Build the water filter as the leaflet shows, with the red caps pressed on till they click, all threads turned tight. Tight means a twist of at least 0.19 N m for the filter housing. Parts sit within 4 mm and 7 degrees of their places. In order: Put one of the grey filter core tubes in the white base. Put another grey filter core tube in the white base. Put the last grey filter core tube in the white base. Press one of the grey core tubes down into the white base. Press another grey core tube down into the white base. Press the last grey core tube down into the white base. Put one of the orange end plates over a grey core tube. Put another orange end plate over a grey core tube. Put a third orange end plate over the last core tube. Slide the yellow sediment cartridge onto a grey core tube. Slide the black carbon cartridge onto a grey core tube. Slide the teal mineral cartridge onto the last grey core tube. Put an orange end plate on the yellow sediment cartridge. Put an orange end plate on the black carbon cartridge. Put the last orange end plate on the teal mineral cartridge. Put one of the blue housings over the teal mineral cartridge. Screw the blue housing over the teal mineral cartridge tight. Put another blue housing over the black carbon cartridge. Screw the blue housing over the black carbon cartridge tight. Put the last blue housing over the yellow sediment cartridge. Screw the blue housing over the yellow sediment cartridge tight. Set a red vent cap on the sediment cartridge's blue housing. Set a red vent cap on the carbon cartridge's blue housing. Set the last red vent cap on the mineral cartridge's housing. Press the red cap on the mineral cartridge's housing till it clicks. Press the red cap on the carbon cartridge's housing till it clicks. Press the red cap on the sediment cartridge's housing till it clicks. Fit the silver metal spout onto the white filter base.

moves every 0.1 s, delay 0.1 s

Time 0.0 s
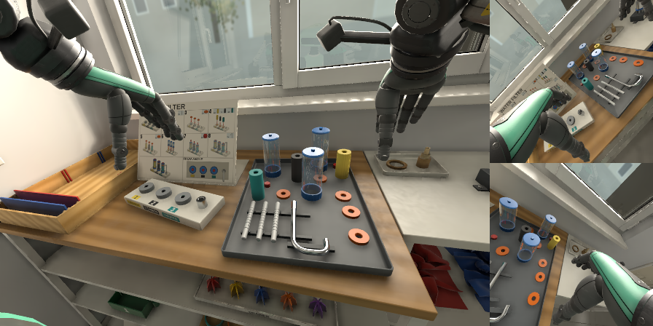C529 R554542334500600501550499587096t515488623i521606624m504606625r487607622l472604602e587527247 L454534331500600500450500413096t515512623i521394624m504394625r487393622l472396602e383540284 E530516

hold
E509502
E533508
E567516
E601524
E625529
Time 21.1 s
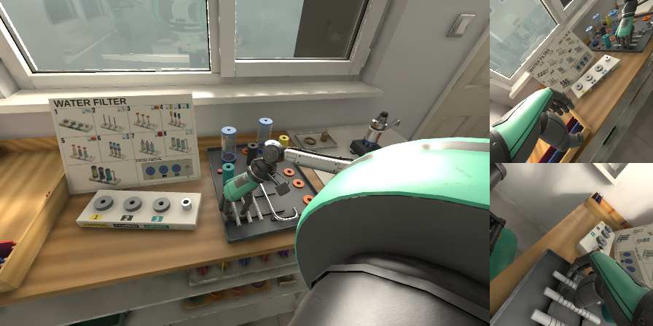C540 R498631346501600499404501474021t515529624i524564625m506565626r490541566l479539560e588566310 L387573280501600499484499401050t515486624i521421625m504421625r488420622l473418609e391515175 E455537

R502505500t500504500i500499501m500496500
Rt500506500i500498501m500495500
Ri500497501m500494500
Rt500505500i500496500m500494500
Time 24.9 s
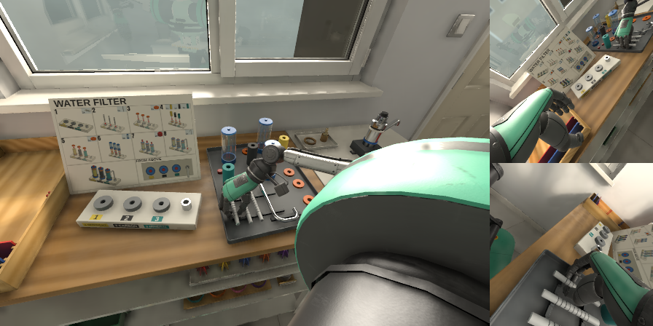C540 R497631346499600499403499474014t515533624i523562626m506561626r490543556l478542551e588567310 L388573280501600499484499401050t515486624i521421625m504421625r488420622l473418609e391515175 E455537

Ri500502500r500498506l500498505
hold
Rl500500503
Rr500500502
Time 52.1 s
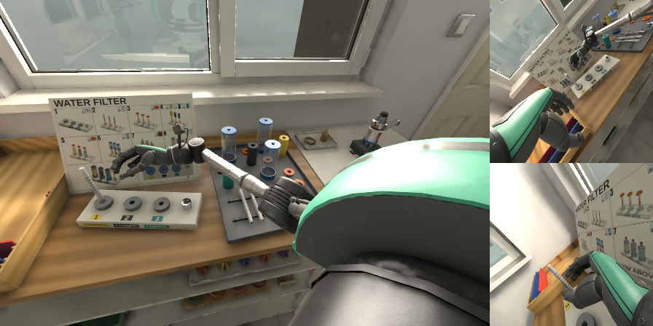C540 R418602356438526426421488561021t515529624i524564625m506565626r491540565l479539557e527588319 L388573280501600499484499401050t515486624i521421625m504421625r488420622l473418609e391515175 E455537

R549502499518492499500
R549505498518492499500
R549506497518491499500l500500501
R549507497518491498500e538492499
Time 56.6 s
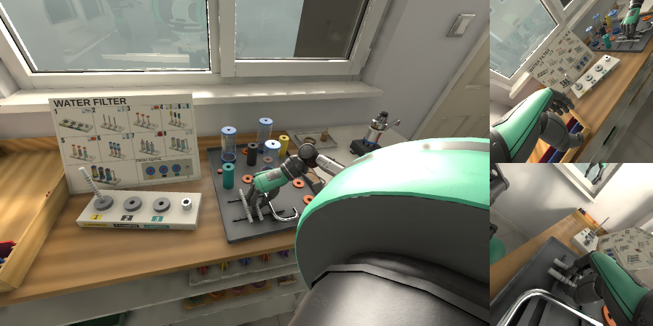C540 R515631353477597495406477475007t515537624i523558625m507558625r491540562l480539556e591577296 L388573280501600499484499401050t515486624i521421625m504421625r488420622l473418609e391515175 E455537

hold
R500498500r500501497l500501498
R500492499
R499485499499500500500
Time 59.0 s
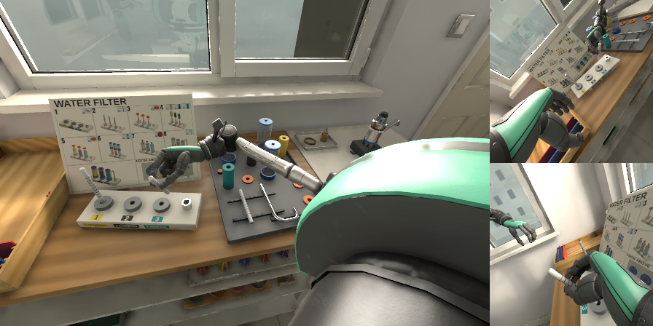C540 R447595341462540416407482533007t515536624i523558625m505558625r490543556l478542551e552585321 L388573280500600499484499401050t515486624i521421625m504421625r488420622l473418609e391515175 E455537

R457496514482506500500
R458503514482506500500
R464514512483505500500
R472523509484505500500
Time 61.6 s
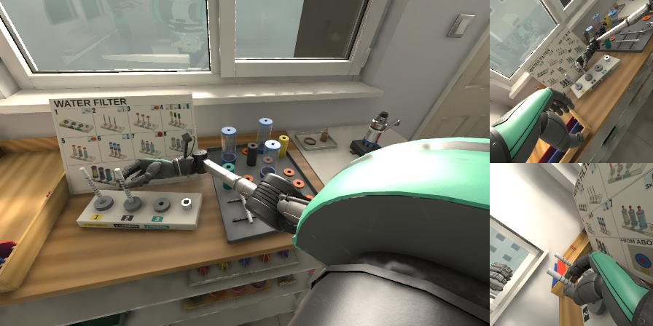C540 R421607349452500413413500548010t515534625i523559626m505559626r490543556l478542551e517585319 L388573280501600499484499401050t515486624i521421625m504421625r488420622l473418609e391515175 E455537

R502499503t500498500i500503500m500503500
R506499509t500495500i500505500m500505500r500499502l500499503
R509496516502500500500i500504500m500504500r500498506
R509485516507498500500r500499505l501498506
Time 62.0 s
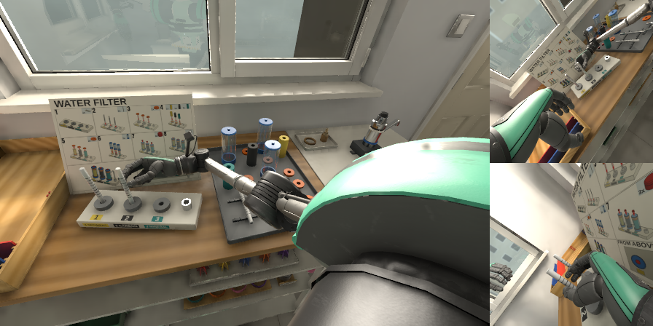C540 R423606352452500413413501548018t515531624i523563626m506564625r490542557l478541552e517584319 L388573280501600499484499401050t515486624i521421625m504421625r488420622l473418609e391515175 E455537

R508472511512496499500m501501500r500499503l500499503e511489515
R510463509515494499500r500500502l500500503e520487515
R515460508517494499500r500500502l500500502
R523464507518494499500r500500502
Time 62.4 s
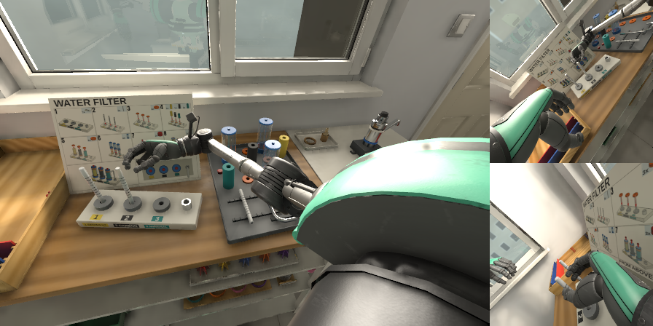C540 R427595357457515411410493543021t515529624i523565625m506565625r490541562l478540557e520579324 L388573280501600499484499401050t515486624i521421625m504421625r488420622l473418609e391515175 E455537

R530471505519494498500r500500502
R537484503519493498500r500500502l500500501
R540496499518493499500
R541507497518493499500r500499501
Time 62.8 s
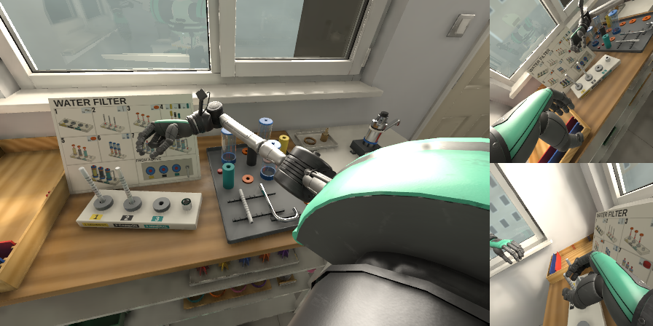C540 R440587359465540415406486532021t515529624i523565625m506565625r490541565l478540558e532575329 L388573280501600499484499401050t515486624i521421625m504421625r488420622l473418609e391515175 E455537

R540512495518493499500r500499501l501499501
R539515494518493499500
R538516493518494499500
R538516493518494499500
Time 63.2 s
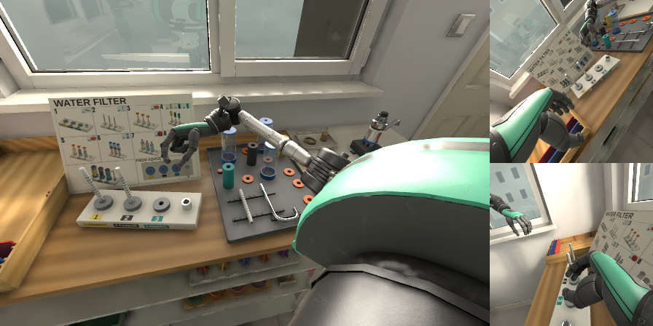C540 R457593357473562426404480519021t515529624i523565625m506565625r490540566l479539560e547575329 L388573280501600499484499401050t515486624i521421625m504421625r488420622l473418609e391515175 E455537

R538516493518493498500e538490494
R538517493518493498500e538486493
R538517494518494499500
R538517493518494499500
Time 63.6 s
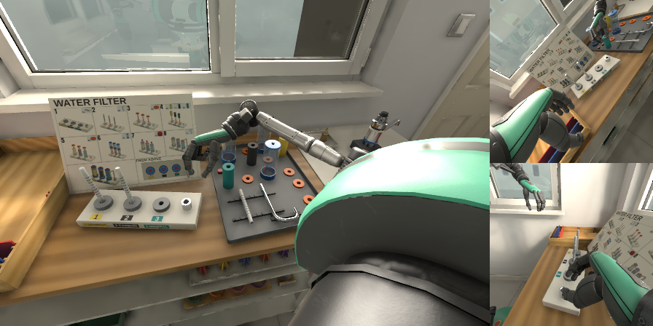C540 R473600355480580443402479505021t515529624i523565625m506565625r490540566l479539560e563571326 L388573280501600499484499401050t515486624i521421625m504421625r488420622l473418609e391515175 E455537

R538517493518493498500
R536516493517494498500
R534515494516494499500e532461492
R529514494514495499500e525462493
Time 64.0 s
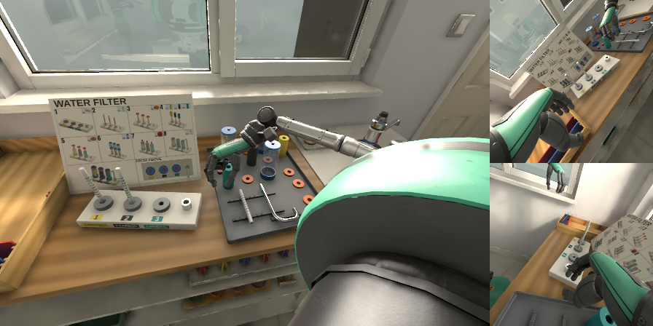C540 R488608353485592464402481492021t515529624i523565625m506565625r490540566l479539560e578562322 L388573280501600499484499401050t515486624i521421625m504421625r488420622l473418609e391515175 E455537

R523513493511495499500e519479490
R520512493509496499500e515505484
R522514494510496499500e515521478
R526517495513496499500e516525472
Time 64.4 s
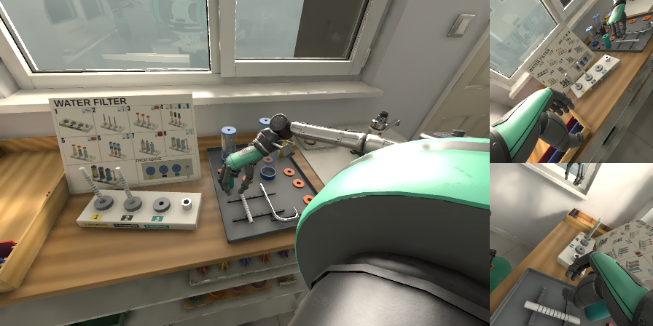C540 R498613352488597479403485483021t515529624i523565625m506565625r490540566l479539560e587554317 L388573280501600499484499401050t515486624i521421625m504421625r488420622l473418609e391515175 E455537

R528522494515495498500e516523470
R521522496512496498500
R511519497508497499500
R503511499
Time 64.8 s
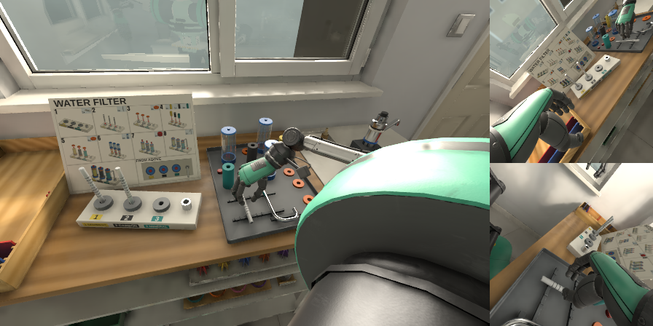C540 R507622351491600496404490475021t515529624i523565625m506565625r490540566l479539560e593563306 L388573280501600499484499401050t515486624i521421625m504421625r488420622l473418609e390515175 E455537

hold
hold
R500500500501500500500
hold
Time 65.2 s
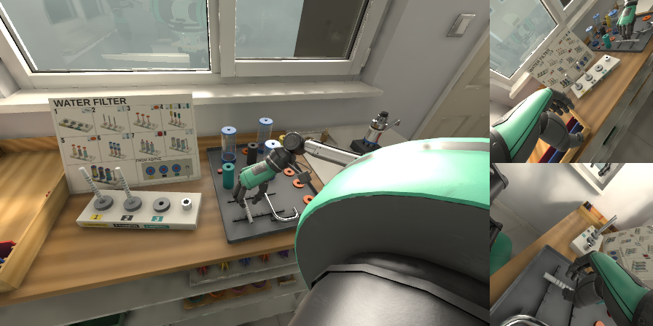C540 R508624351491600498404491474021t515529624i523565625m506565625r490540566l479539560e594564305 L388573280501600499484499401050t515486624i521421625m504421625r488420622l473418609e391515175 E455537

hold
R498509501
R497517501500500499500
R498518501
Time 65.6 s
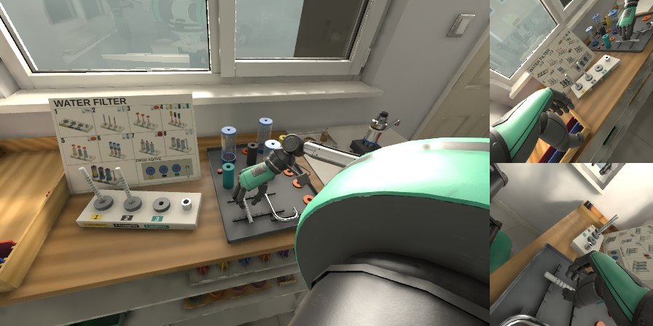C540 R507626351491600499404491474021t515529624i523565625m506565625r490540566l479539560e594564305 L388573280501600499484499401050t515486624i521421625m504421625r488420622l473418609e391515175 E455537

R499513500
R499507500
hold
R500500500
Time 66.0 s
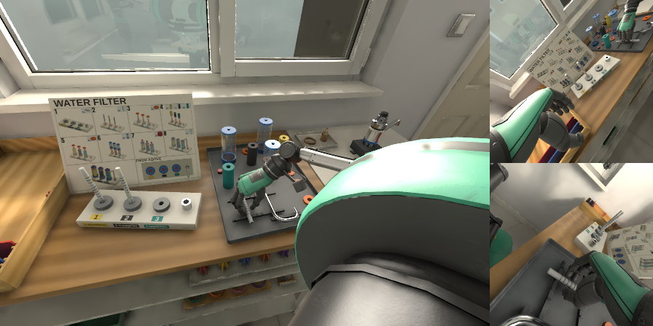C540 R506631351492600499404492474021t515529624i523565625m506565625r490540566l479539560e592565306 L388573280501600499484499401050t515486624i521421625m504421625r488420622l473418609e391515175 E455537

hold
Rt500505500i500495500m500495500
hold
Rt500505500i500495500m500495500
Rt500504500i500495500m500495500
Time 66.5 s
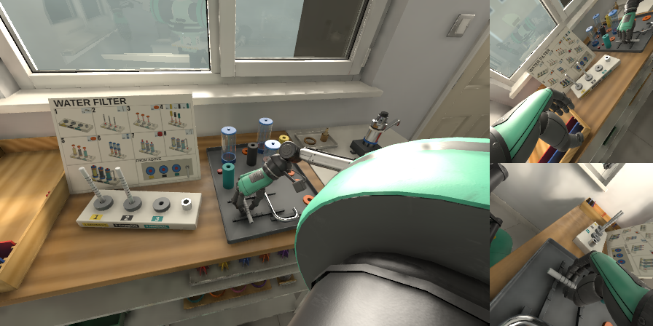C540 R506631351492600499404492474013t515533624i523561625m506561625r490540566l479539560e592565306 L388573280501600499484499401050t515486624i521421625m504421625r488420622l473418609e391515175 E455537

Rt500504500i500495500m500495500
Rt500501500i500499500m500499500
Rt501509497i499496498m499496497r500500499l500500499
Rt502518493i498492496m499492495r500500497l500500497
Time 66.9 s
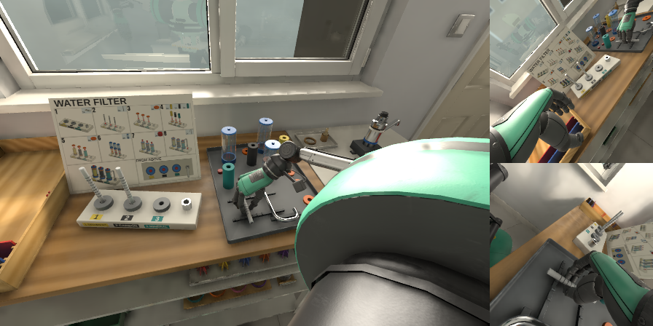C540 R506631351492600499404492474010t515534625i524559626m507559626r490540566l479539560e592565306 L388573280501600499484499401050t515486624i521421625m504421625r488420622l473418609e391515175 E455537

Rt503524490i498488495m499488494l501500497
Rr500500497
Rr500500497l501501497
Rt502522491r500500497
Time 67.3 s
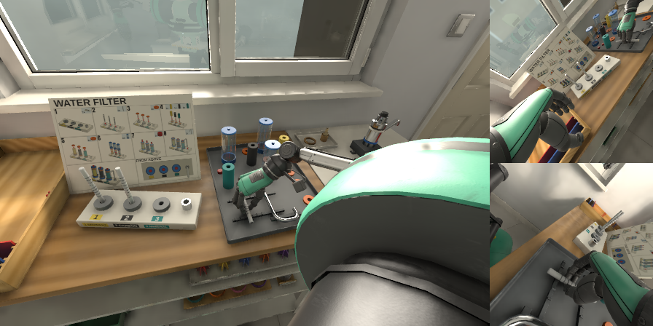C540 R507631351492600499404492474007t515537624i524558625m506558625r490540563l479539556e592565306 L388573280501600499484499401050t515486624i521421625m504421625r488420622l473418609e391515175 E455537

Rr500500497l500500498
Rr500500497l500500498
hold
R500495500
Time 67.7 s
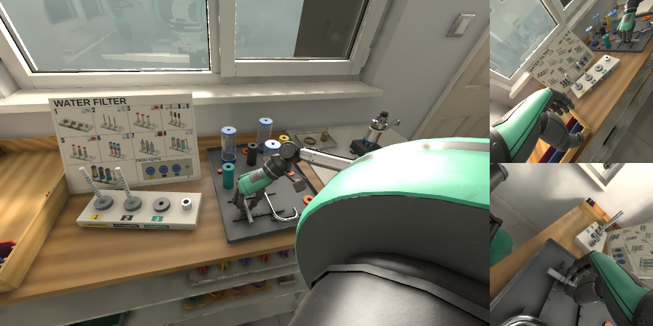C540 R506631351492600499404492474007t515537624i524558625m506558625r491540559l479540553e592565306 L388573280501600499484499401050t515486624i521421625m504421625r488420622l473418609e391515175 E455537

R500488500499500500500r499501498l500501499e502494501
R500482500497501501500
R499479500493504502500
R499477501488506503500r500502499l500501499
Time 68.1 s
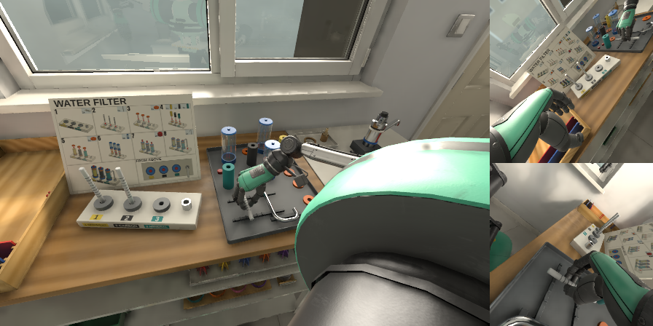C540 R506626351491600496404490475007t515537624i524558625m506558625r490540557l479541552e593563307 L388573280501600499484499401050t515486624i521421625m504421625r488420622l473418609e391515175 E455537

R497473502485508504500
R495471503483509505500
R492471502483509505500
R488473502483509504500e495494510
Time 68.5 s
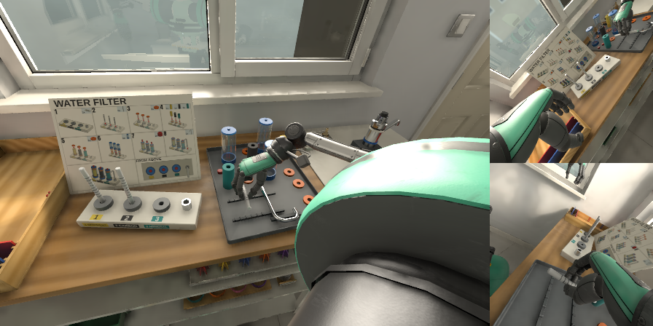C540 R505615351483596477402480490007t515537624i524558625m506558625r490542556l478542551e592564307 L388573280501600499484499401050t515486624i521421625m504421625r488420622l473418609e391515175 E455537

R484475501482509504500e494492512
R480479501482509505500e493494512
R477484501483509505500
R474489501483509505500
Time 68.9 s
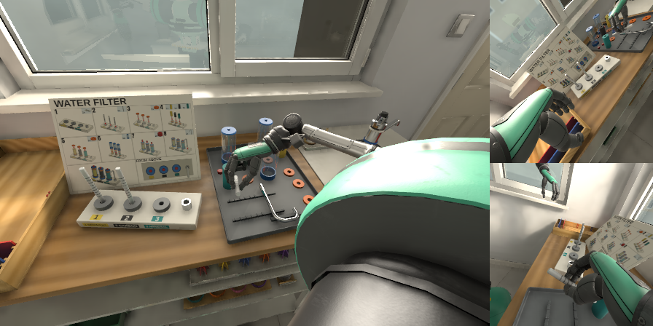C540 R497605351473586457404474508007t515537624i524558625m506558625r490542556l478542551e590561311 L388573280501600499484499401050t515486624i521421625m504421625r488420622l473418609e391515175 E455537

R472493501483509505500
R471496501483509505500
R471497501483509505500
R470497500483510505500
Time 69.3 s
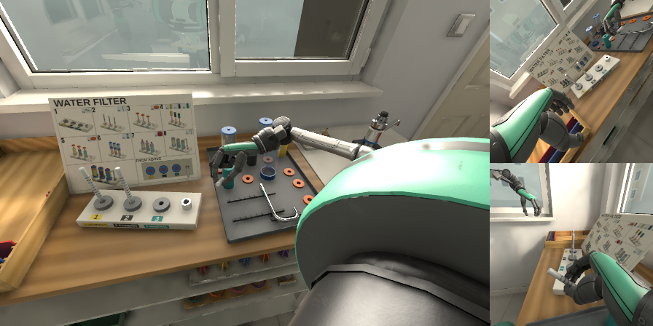C540 R485601350461571441408471526007t515537624i524558625m506558625r490542556l478542551e585562316 L388573280500600499484499401050t515486624i521421625m504421625r488420622l473418609e391515175 E455537

R470497500483510505500
R471497500483510505500
R471497500483509505500
R471498499484509504500
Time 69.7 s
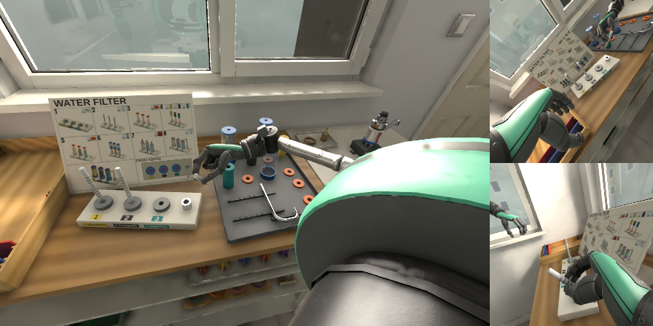C540 R473599350449552432414474545007t515537624i524558625m506558625r490542556l478542551e579570317 L388573280500600499484499401050t515486624i521421625m504421625r488420622l473418609e391515175 E455537

R470498499484509504500
R471498499483510505500e487515498
R471497499483510505500e486517496
R471498499483510505500e484522492
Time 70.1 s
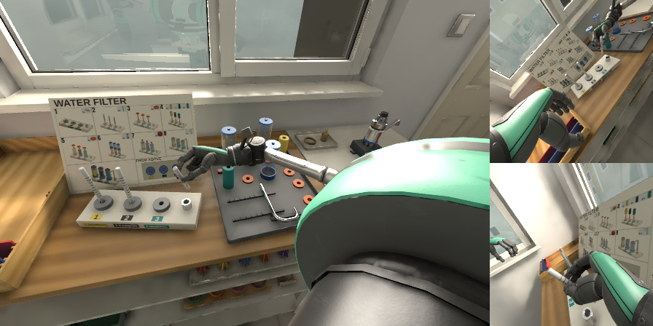C540 R460598349437531429422481560007t515537624i524558625m506558625r490542556l478542551e573578316 L388573280501600499484499401050t515486624i521421625m504421625r488420622l473418609e391515175 E455537

R470500499483509505500e482524490
R471503498483509504500e482522491
R473507498484509504500e483519490
R480512498487508504500
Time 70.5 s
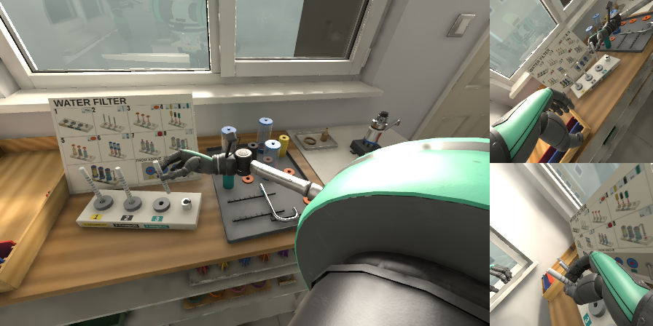C540 R447597349427510432432493573007t515537624i524558625m506558625r490542556l478542551e566586313 L388573280501600499484499401050t515486624i521421625m504421625r488420622l473418609e391515175 E455537

R489515499492505503500
R497513499496503501500
hold
hold
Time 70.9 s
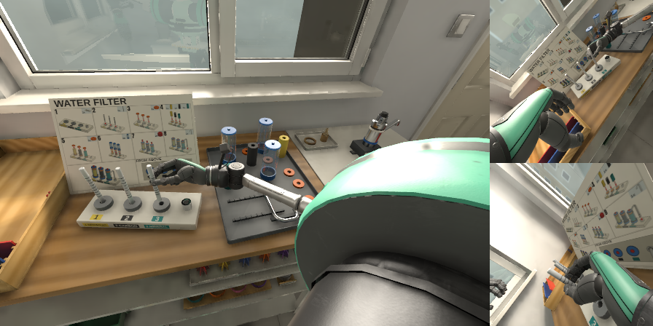C540 R443602349423500437437499577007t515537624i524558625m506558625r490542556l478542551e561592309 L388573280501600499484499401050t515486624i521421625m504421625r488420622l473418609e391515175 E455537

hold
R500500500
hold
R500504500
R500507500499500499500
